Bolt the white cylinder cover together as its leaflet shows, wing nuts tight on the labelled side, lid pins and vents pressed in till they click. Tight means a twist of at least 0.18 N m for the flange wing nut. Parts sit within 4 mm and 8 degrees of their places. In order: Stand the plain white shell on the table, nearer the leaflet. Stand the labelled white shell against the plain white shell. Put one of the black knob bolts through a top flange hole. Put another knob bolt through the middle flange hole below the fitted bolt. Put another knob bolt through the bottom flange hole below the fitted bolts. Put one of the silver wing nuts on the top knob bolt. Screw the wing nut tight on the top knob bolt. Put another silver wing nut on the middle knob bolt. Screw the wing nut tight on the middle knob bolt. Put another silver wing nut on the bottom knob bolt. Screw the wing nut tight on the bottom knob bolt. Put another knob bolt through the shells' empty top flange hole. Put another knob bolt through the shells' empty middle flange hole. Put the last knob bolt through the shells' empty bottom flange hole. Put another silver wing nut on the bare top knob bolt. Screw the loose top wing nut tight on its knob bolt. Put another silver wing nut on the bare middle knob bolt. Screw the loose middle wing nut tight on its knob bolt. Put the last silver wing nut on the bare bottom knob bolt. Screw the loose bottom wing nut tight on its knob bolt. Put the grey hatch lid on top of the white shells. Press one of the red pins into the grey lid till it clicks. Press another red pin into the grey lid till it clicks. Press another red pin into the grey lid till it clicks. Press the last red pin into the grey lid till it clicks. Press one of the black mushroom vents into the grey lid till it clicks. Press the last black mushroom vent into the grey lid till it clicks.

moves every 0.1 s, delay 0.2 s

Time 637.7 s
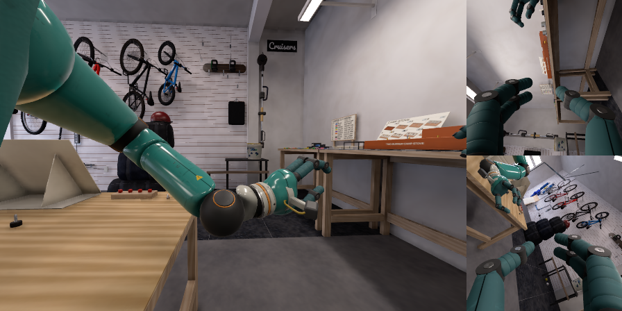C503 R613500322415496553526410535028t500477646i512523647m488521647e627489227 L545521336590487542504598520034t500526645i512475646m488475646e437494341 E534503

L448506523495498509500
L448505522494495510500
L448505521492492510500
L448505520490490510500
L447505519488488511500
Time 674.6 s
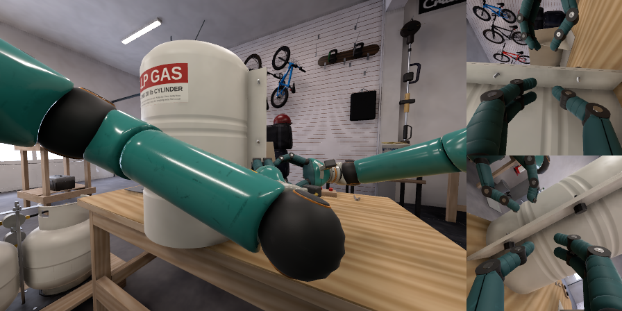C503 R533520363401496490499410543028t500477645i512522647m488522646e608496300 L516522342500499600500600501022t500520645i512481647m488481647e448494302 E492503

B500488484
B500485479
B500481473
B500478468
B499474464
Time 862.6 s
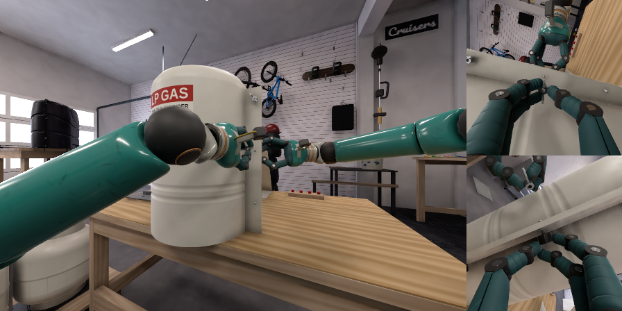C500 R521501374400501496498406535002t500488645i512519647m488497642e608488308 L509500349544505590516598487005t500513646i512490646m488490647e419529276 E486500

Ri500477491
Rt500518491i500476490m500495497
hold
Rt500519491i500475490m500494497
Rt500519490i500475489 L502500504499499500500
Rt500520490i500474488m500493496 L503501509498499500500
Ri500473488 L505502514497498500500
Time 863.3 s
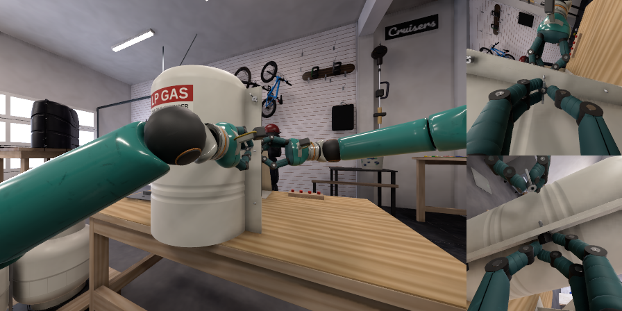C500 R521500372400503499497405532002t500489644i512519647m488496641e610487306 L509500349544505590516598487005t500513646i512490646m488490647e419529276 E486500

Rt500521489m500493496 L506502517497497500500
Ri500472488 L506501516498498500500
Rt500522488i500472487m500492495 L505501513499499500500e506494507
Ri500471487 L504500509
L503500506m500506497
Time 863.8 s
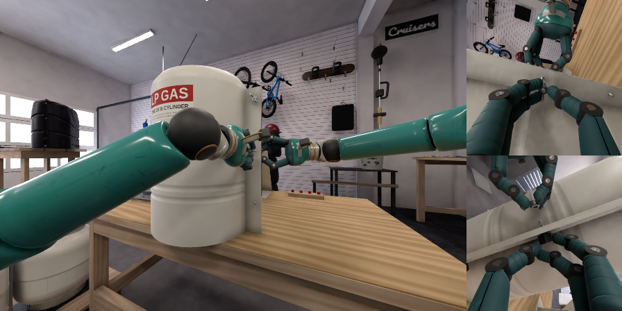C500 R521500373400503499497405532001t500489644i512519647m488495641e610487306 L512501357541509591517597483005t500513646i512490646m488490647e424527279 E486500

Rt500523488i500470486m500491495
Rt500524487
Ri500469485m500491494
Rm500490494
L500500500499500500500
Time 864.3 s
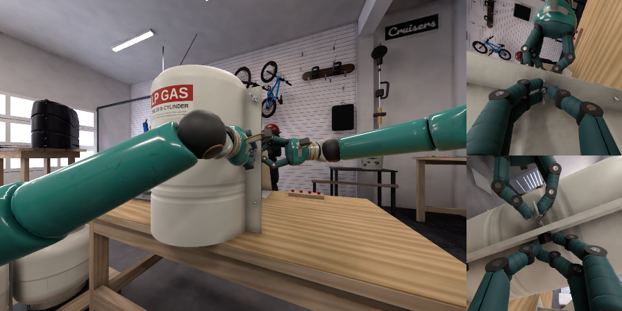C500 R521500373400503499497405532001t500489644i512519647m488494641e610487306 L513500359540509591517597483005t500513646i512491646m488491646e426526281 E486500

L500500501498502500500m500504499
L500499502498504501500
L500499503498504501500
L501499503498503501500
L501499503499502501500
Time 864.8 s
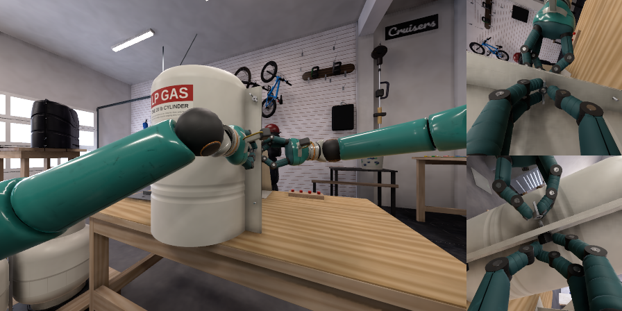C500 R521500373400503499497405532000t500489644i512519647m488494641e610487306 L513500360543511590516597481005t500513646i512491646m488490646e424524281 E486500

L501500503
L501501502
Ri500468484 L502500502
hold
hold
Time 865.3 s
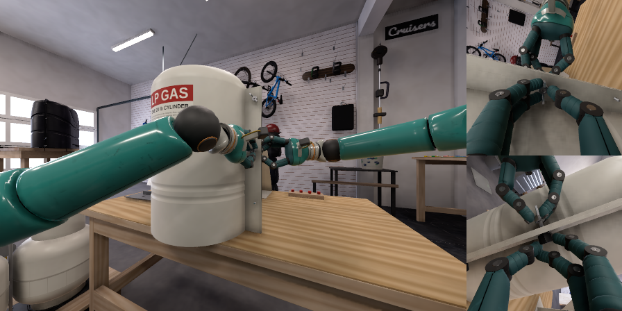C500 R521500373400503499497405532000t500489644i512519647m488494641e610487306 L514500361546513588514597478005t500513646i512491646m488490646e423522283 E486500

hold
L500500501
L501500503
L502500504500500502500
L502500504502500504500
L501500503505500509500
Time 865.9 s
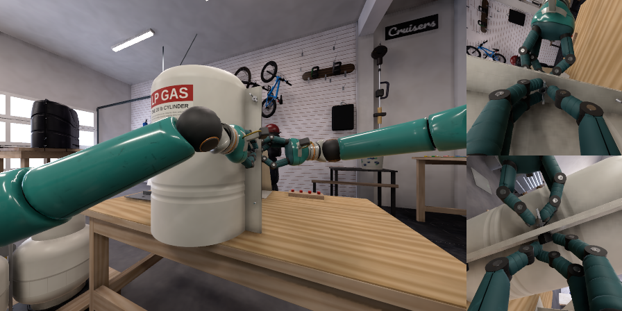C500 R521500373400503499497405532000t500489644i512519647m488494641e610487306 L514500362545513588514597478005t500513646i512491646m488490646e424522283 E486500

L501500501507500513500
L500500500507500515500
L500500500507500516500
L500500500508499516500e496485507
L500500500508499516500
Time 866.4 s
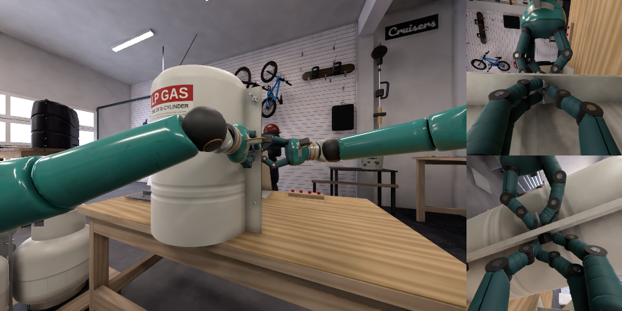C500 R521500373400503500497405532000t500489644i512519647m488494641e610487306 L515500363543513589492599489005t500513646i512490646m488491646e423517286 E486500

L500501500506500513500
L501501500505500510500
L500500501503500506500
hold
L500500500
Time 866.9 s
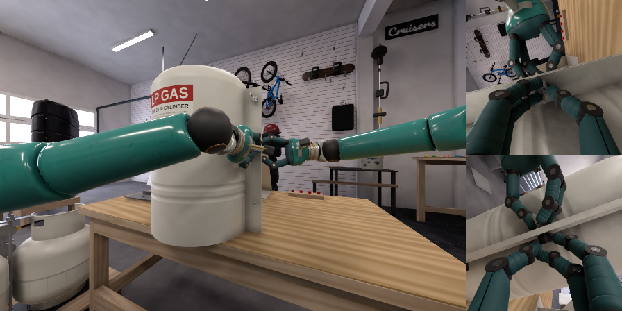C500 R521500373400503499497405532000t500489644i512519647m488494641e610487306 L515500363539512591469595501005t500513646i512490646m488491646e422511288 E486500

Rt500524488i500467483
Lt500496499i500503499m500503499
Lt500499500i500501500m500501500
Lt500501500i500499500m500499500
Lt500502500i500498500m500498500
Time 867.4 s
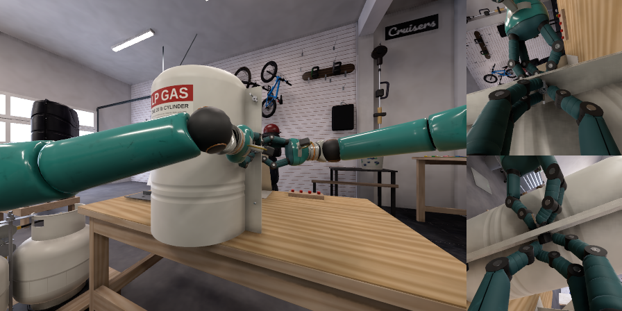C500 R521500373400503499497405532000t500489645i512518647m488494641e610487306 L515500363539512591468595501006t500514646i512490646m488491646e422511289 E486500

Lt500503500i500496500m500496500
Lt500504500i500495500m500495500
Lt500504499i500494500m500493500
hold
hold
hold
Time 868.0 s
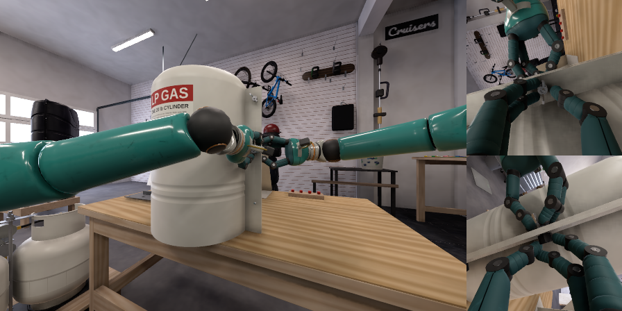C500 R521500372400503499497405532000t500489645i512518647m488494641e610487306 L515500363539513591468595501016t500518646i512485646m488485646e422511289 E486500

hold
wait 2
L499500497
L497499494
L495500490
L494502487501500500500
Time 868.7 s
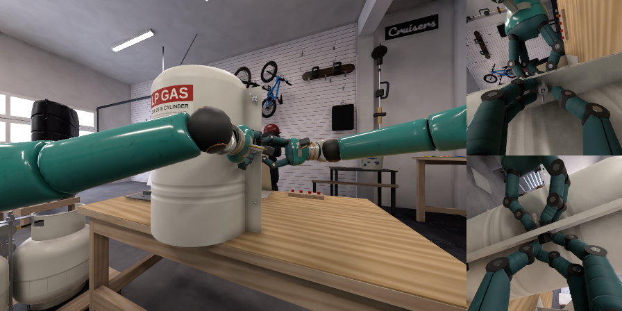C500 R521500373400503499497405532000t500489645i512518647m488494641e610487306 L514500363539512591468595501020t500519645i512482646m488482646e422511288 E486500

L492507487502499500500
L490512487502498500500
L492511490502498500500
L495508493502499500500e495506494
L497505496
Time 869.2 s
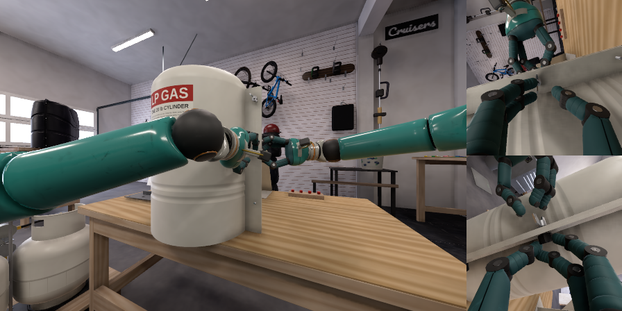C500 R521500373400503499497405532000t500489645i512518647m488494641e610487306 L510503356538511592468595502020t500519645i512482646m488482646e418516285 E486500

Ri500466482
hold
hold
Lt500496501i500500501m500501501
Lt500484502i500504502m500502503
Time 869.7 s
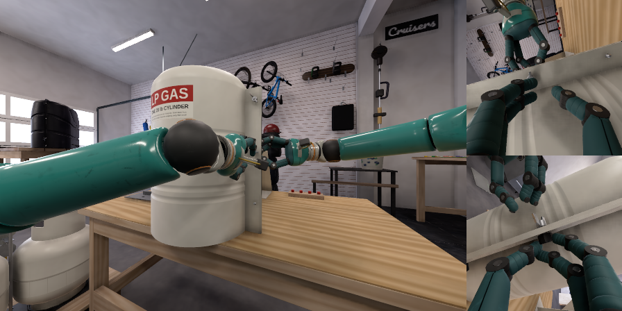C500 R521500373400503499497405532000t500489645i512518647m488494641e610487306 L509505354537509592468595504020t500519645i512482646m488482646e416517283 E486500

Lt500464498i500503508m500503507
Lt500450487i500503508m500503508
Lt500459484i500507505m500508504
Li500507501m500507501
Lt500483488i500508500m500508500
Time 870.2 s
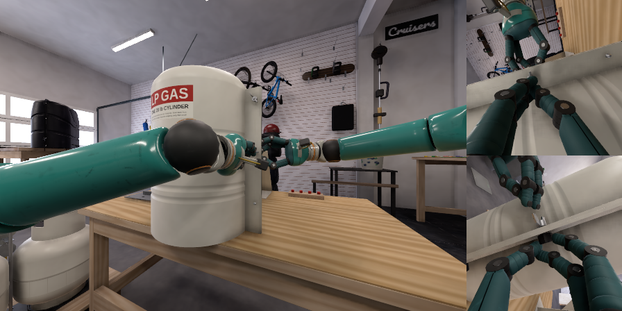C500 R521500373400503499497405532000t500489645i512518647m488494641e610487306 L509505354537509592468595504000t500483645i512480656m488480655e416517283 E486500

Lt500485490i500507499
Lt500485490m500508499
L502500501496500490500i500508499m500508499
L505501503488500472500t500486490
L507501502482500460500t500486491e517532485
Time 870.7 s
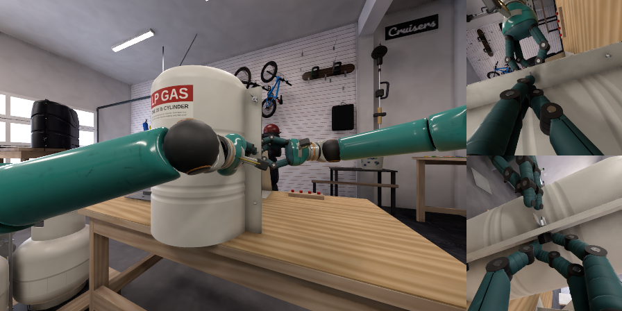C500 R521500373400503499497405532000t500489645i512518647m488494641e610487306 L509505354537509592470595503000t500479644i512477657m488477657e416517283 E486500

L507499499481500456500e520533482
L507497497481500456500
L506496497481501456500
L505495497482501456500
L504494498482500457500e533525476
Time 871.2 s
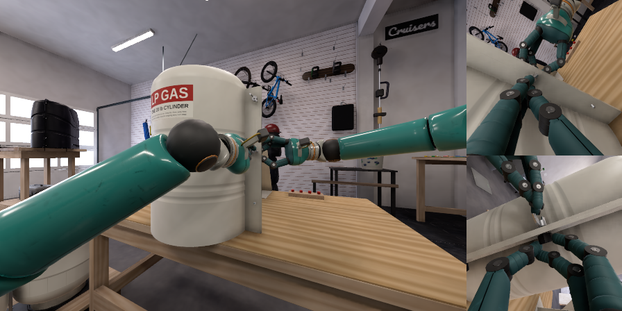C500 R521500373400503499497405532000t500489645i512518647m488494641e610487306 L513505354544508589544585470000t500478643i512476657m488476657e426533275 E486500

L503495499486500467500e526516483
L502498499493500484500
L500500500
hold
hold
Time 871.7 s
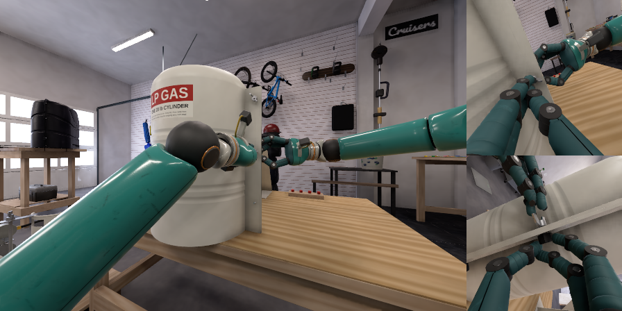C500 R521500373400503499497405532000t500489645i512518647m488494641e610487306 L515502353548504588580540455000t500478643i512476657m488476657e440544264 E486500

L504500503
L507500507502500503500
L505503509508500518500
Rt500523488i500466481 L501506508515499535500
L496506507519499544500e468471527
L494505504519500545500e467468526
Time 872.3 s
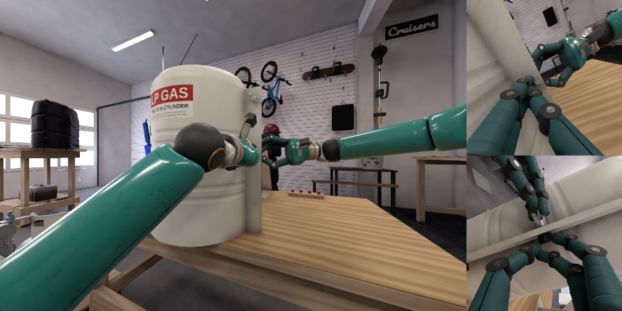C500 R521500373400503499497405532000t500489645i512518647m488494641e610487306 L517503356547504588575551457000t500478643i512476657m488476657e439542268 E486500

L493503504519500544500e471467523
L492502503519500543500e475465522
L492501503519499544500e478463520
L492499504519499545500
L492497504518500544500
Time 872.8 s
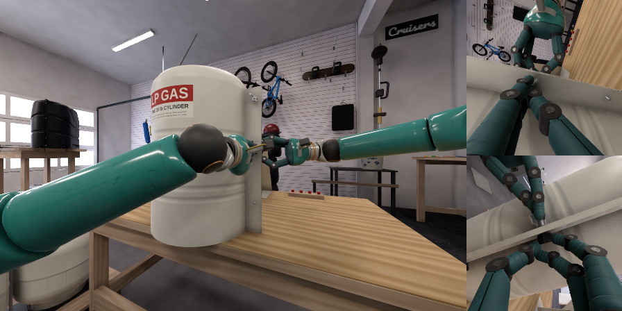C500 R521500373400503500497405532000t500488645i512517646m488493641e610487306 L513505359541508591507599488000t500478643i512476657m488477657e423525280 E486500

L493496503519500544500
L494495503519499544500i500512499e493461515
L495494503519499544500i500513498e496459514
L496493502519499544500i500510499e498460512
L498493501519499544500i500508499e501463510
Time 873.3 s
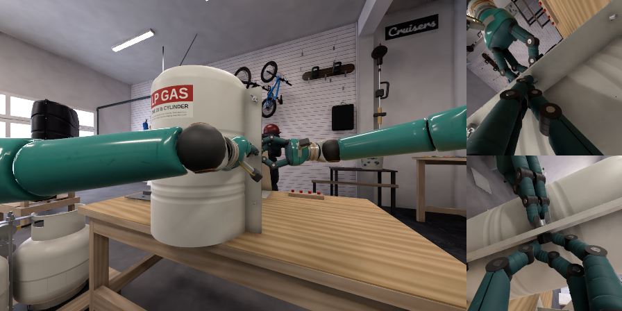C500 R521500373400503500497405532000t500488645i512517646m488493641e610487306 L509504361534506594430569521000t500478643i512475658m488477657e416505289 E486500

L500493501519499543500i500508499e504463509
L501493500518500541500e506464507
L501496500510500525500
L501499500503499509500i500509499
hold
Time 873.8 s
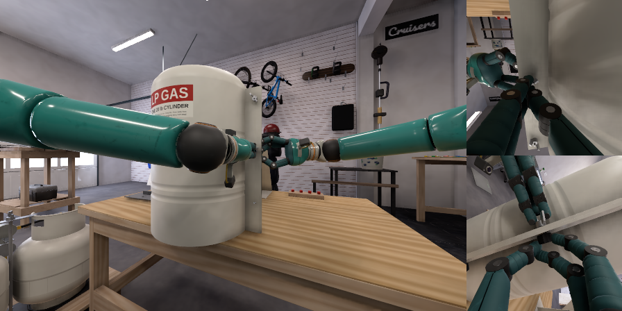C500 R521500373400503500497405532000t500488645i512517646m488493641e610487306 L507499361532498595406486531000t500478643i512475658m488477657e417484294 E486500

Li500509499
L501501500500500502500
L503498500506500514500
L505496500512500527500
L506495500514500533500e512472504
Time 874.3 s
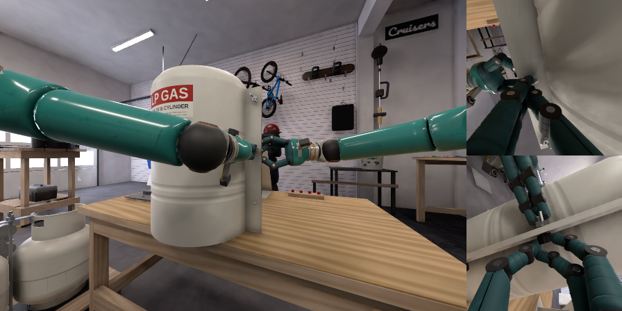C500 R521500373400503500497405532000t500488645i512517646m488493641e610487306 L508499361531498595408476530000t500478643i512476658m488477657e417482295 E486500

L505495499513500531500e513471503
L504497499508500520500e507483501
Le503495500
hold
hold
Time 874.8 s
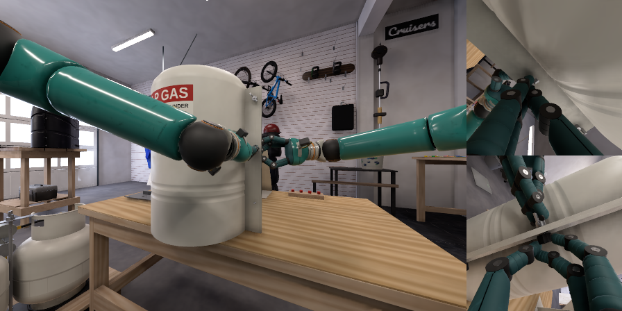C500 R521500373400503500497405531000t500488645i512517646m488493641e610487306 L509496361533493594431430519000t500478643i512476658m488478657e421470296 E486500

L497504498491500479500
L493507495482500457500e482536496
L492509493478501450500e483540494
L494509494478501450500e486541492
L497509496478500450500e492542491
